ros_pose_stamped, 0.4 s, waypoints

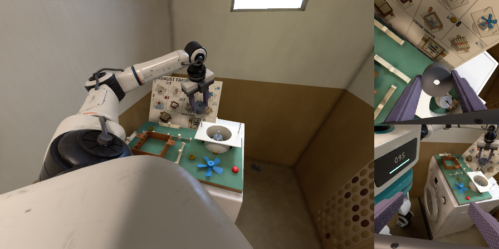R 334 -119 442, -26 77 -58, 92 38 8, 128. L 441 589 206, 26 22 -94, 96 3 27, 56. Base. Head 63 36. Camera 110 78 537, 37 72 -58, 89 -46 0
right_pose: {position: {x: 0.3341, y: -0.1188, z: 0.4420}, orientation: {x: -0.480, y: -0.749, z: -0.285, w: 0.357}}
right_gripper: {position: 0.1280}
left_pose: {position: {x: 0.4411, y: 0.5890, z: 0.2058}, orientation: {x: 0.676, y: 0.716, z: 0.173, w: 0.019}}
left_gripper: {position: 0.0564}
base: {forward: 0.0000, left: 0.0000, turn_left: 0.000}
head: {pan: 1.095, tilt: 0.624}

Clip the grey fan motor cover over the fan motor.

right_pose: {position: {x: 0.3346, y: -0.1185, z: 0.4420}, orientation: {x: -0.481, y: -0.749, z: -0.285, w: 0.357}}
left_pose: {position: {x: 0.4881, y: 0.5108, z: 0.1864}, orientation: {x: 0.685, y: 0.724, z: 0.078, w: 0.010}}
left_gripper: {position: 0.0464}
base: {forward: -0.0001, left: 0.0000, turn_left: 0.001}
